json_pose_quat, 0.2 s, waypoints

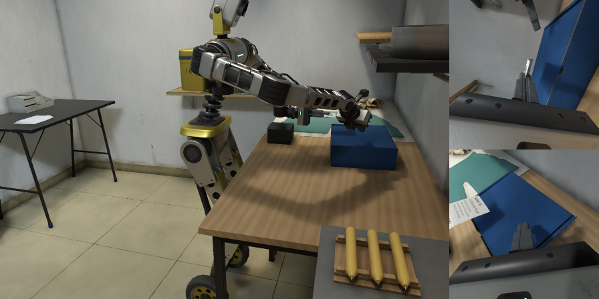R 589 11 909, 35 68 -64, 89 -46 0, 0. L 450 141 926, 99 -14 -3, -3 -1 -100, 0. Base. Camera 526 -1364 1307, -32 88 -34, 94 33 -4
{"right": {"position": [0.589, 0.011, 0.909], "rotation": [0.219, -0.775, -0.470, -0.361], "gripper": 0.000}, "left": {"position": [0.450, 0.141, 0.926], "rotation": [0.454, -0.474, 0.538, -0.529], "gripper": 0.000}, "base": [0.000, 0.000, 0.000]}

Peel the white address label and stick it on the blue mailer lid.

{"left": {"position": [0.479, 0.129, 0.921], "rotation": [0.448, -0.482, 0.544, -0.521]}}
